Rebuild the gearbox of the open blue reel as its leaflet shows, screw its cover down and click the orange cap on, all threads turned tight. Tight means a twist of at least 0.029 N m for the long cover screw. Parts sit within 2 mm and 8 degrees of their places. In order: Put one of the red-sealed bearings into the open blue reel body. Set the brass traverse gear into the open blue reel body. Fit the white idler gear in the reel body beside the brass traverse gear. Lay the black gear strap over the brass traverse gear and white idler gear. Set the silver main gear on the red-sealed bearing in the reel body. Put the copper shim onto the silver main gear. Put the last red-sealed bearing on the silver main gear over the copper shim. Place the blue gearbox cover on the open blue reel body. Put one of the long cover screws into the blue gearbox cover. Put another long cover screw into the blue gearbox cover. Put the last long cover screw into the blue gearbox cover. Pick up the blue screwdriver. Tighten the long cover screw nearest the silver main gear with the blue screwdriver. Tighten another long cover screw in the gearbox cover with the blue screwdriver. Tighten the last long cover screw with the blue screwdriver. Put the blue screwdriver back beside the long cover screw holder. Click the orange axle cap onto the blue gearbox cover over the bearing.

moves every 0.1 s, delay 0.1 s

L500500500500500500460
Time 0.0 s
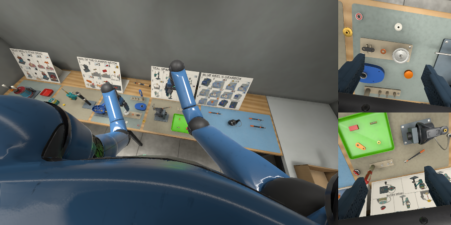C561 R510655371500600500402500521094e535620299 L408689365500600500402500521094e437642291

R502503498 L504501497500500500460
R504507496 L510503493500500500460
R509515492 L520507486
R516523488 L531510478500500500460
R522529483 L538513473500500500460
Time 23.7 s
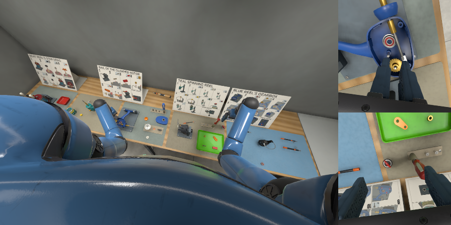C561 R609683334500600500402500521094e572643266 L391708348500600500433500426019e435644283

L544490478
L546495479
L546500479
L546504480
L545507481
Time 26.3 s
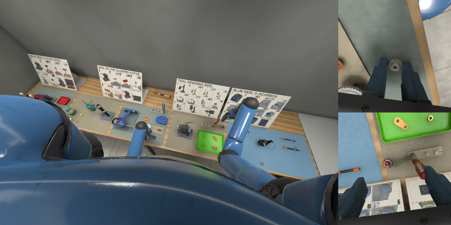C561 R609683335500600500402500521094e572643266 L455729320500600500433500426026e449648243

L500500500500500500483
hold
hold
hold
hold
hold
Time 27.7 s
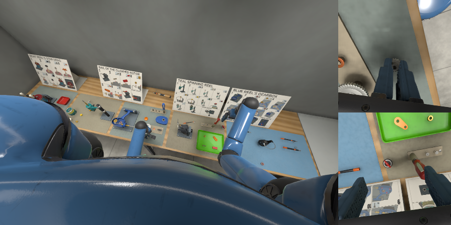C561 R609683335500600500402500521094e572643266 L455727320500600500433500426012e449648243

L479471509
L471470514
L466472517
L463475519
L461478520
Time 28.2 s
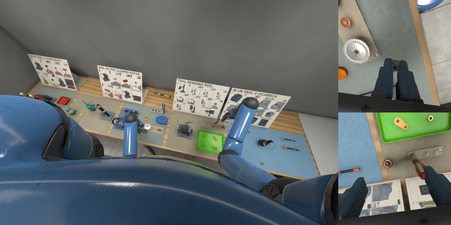C561 R609683335500600500402500521094e572643266 L443713326500600501433501426012e452648246

L459481521
L459484521
L458488522
L457492522
L456497522
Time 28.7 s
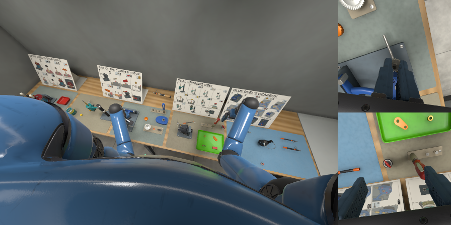C561 R609683335500600500402500521094e572643266 L417703339500600500433500426012e449649263

L457501522
L459506521
L464510518
L475511512
L486510506
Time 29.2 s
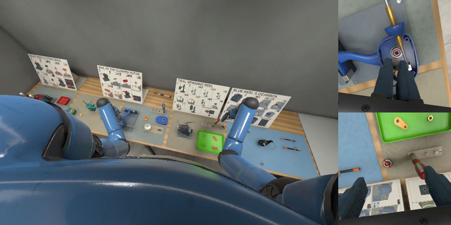C561 R609683335500600500402500521094e572643266 L396706349500600500433500426012e438646280

L495506502
hold
hold
L500500500
hold
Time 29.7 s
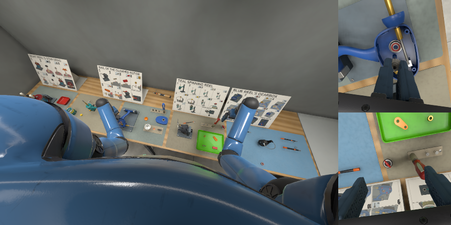C561 R609683335500600500402500521094e572643266 L393708350500600500433500426012e436645283

L500505500
L500510500
L500512500
L500511500
L501508499
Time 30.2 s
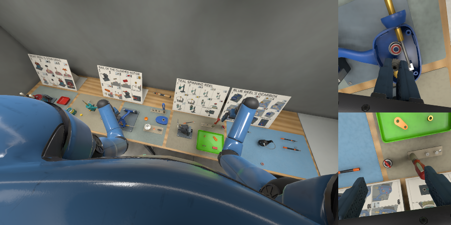C561 R609683335500600500402500521094e572643266 L393712351500600500433500426012e435645283

L500506500
hold
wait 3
L500500500500500500510
L500500500500500500506
hold
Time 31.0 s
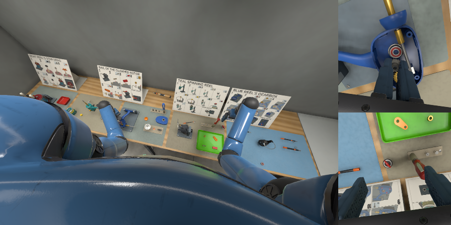C561 R609683335500600500402500521094e572643266 L393714351500600500433500426012e435644283

hold
hold
hold
L500498499
L501491499500499500500
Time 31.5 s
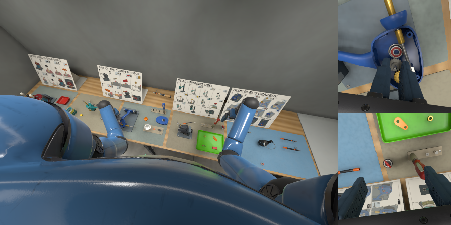C561 R609683335500600500402500521094e572643266 L393714351500600500433500426018e435644283

L504484499500498499509
L518481497500496499500
L533481494500494500500
L543485491500493500500
R501500500 L548489490500492500500
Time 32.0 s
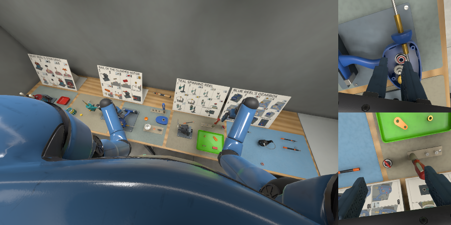C561 R609683335500600500402500521094e572643266 L404706349500600500438500421027e440646279

L550494490499492500500
L549498490499492500500
L549501489500492499500
L549504489500492499500
L549507489500492499500
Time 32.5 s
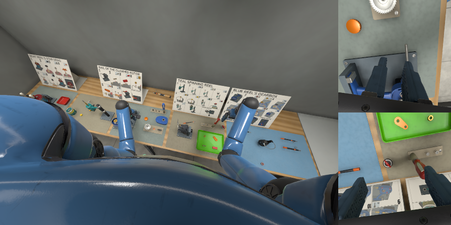C561 R609683335500600500402500521094e572642266 L431704343500600500451500413027e449649266

L549509489500492499500
L548510490500492499500
L548511491500492500500
L549513492500492500500
L548513493500492499500
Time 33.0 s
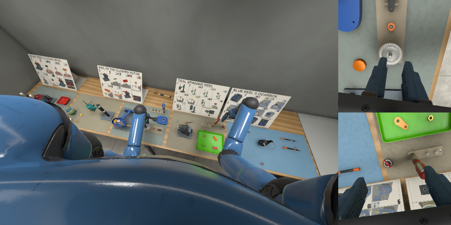C561 R609683335500600500402500521094e572642266 L458709337499600500465499406027e451649258

L546514494500492499500
L543515496501492499500
L531514498501494499500
L517512499500497499500
L507507500
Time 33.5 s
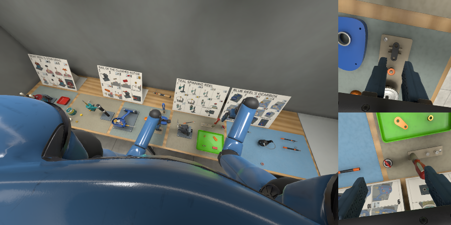C561 R609683335500600500402500521094e572642266 L479716335499600500478500402027e451649260

hold
L500500500
L500500500
L500501500500499500500
L500505500
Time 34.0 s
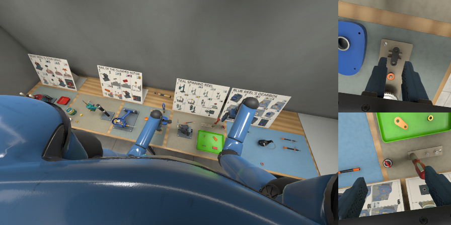C561 R609683335500600500402500521094e572642266 L480718335500600500479500402027e451649261

L500511500500499500500
L500516500500499500500
L500519500500499500500
L500516500
L500510500
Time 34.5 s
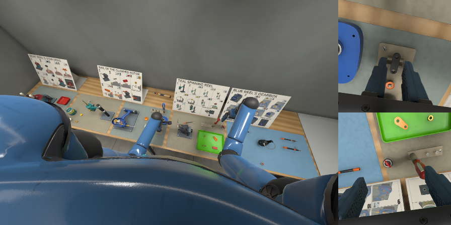C561 R609683335500600500402500521094e572642266 L480726335500600500481500402027e452649262

hold
L500501499
L500500499500500500482
hold
hold
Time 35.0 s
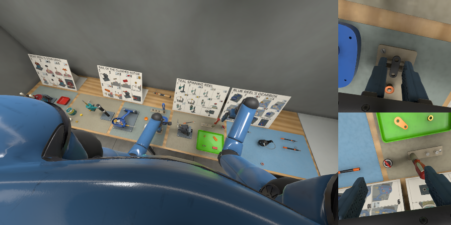C561 R609683335500600500402500521094e572642266 L480727335500600500481500402027e452649263

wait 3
L500500500500500500496
hold
hold
L498491500
L494481501
L482474502500499500500
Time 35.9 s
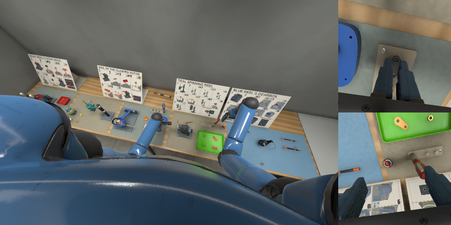C561 R609683335500600500402500521094e572642266 L480726335500600500481500402013e452649262

L469471504500498500500
L460471506500498500500
L455474507500498501500
L452478508500498501500
L451481509
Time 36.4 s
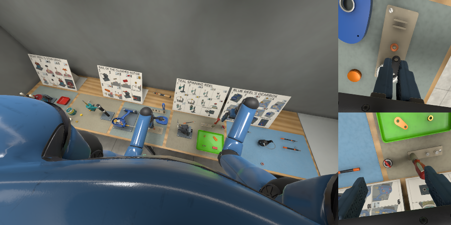C561 R609683335500600500402500521094e572642266 L462711337501600500484500401013e451649258

L450485510500498501500
L449489510
L448493510499498501500
L447496512
L447499511500498500500
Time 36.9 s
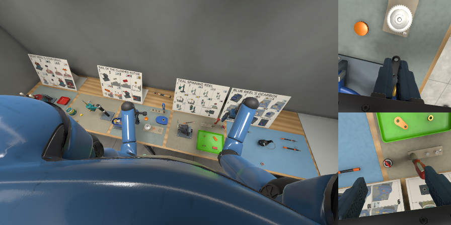C561 R609683335500600500402500521094e572642266 L437704342500600500486500401013e449649264

L447501511
L448503511500498501500
L448505510
L450508509500499501500
L454510508500498501500
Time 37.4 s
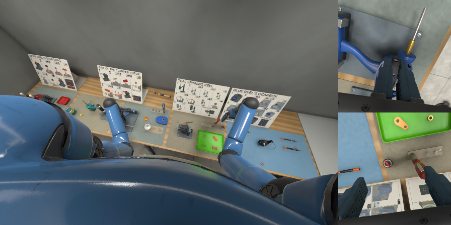C561 R609683335500600500402500521094e572642266 L406704348501600500490500400013e441647277

L466511506
L480511503
L492507501
hold
L500499500
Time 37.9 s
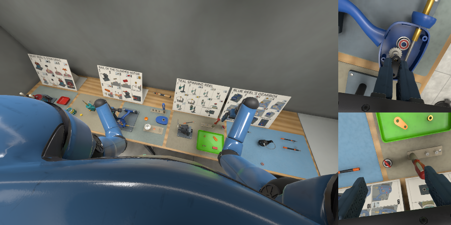C561 R609683335500600500402500521094e573642266 L390710350500600500492500400013e434644284

L500499500
L500500500
L500503501
L500507501
L500507500
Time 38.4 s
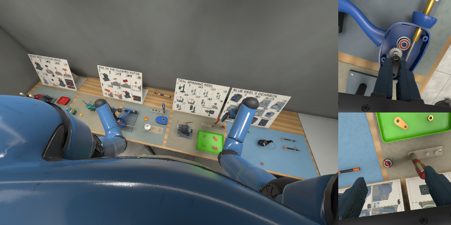C561 R609683335500600500402500521094e572642266 L390710351500600500492500400013e434644284

L500506500
L500504500
L500503499
hold
hold
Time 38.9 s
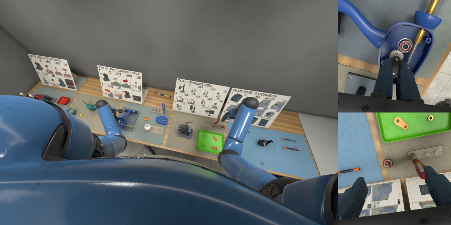C561 R609683335500600500402500521094e572642266 L390713351500600500492500400013e433644285

hold
hold
hold
hold
L500500500500500500510
